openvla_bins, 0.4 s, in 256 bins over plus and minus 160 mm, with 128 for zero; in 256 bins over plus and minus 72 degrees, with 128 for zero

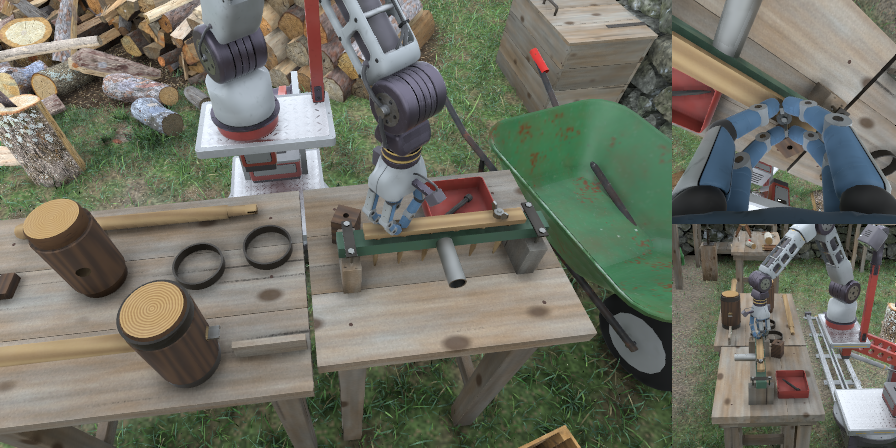R 101 -8 745, 3 63 78, -77 51 -39, 2, tips 17 -11 147, 18 6 147, -18 12 147, -18 -6 146. Base. Camera 739, -3 -63 -78

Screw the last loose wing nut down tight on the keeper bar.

127 111 109 127 127 127 22 129 122 128 128 135 128 128 134 128 128 120 128 128 128 128
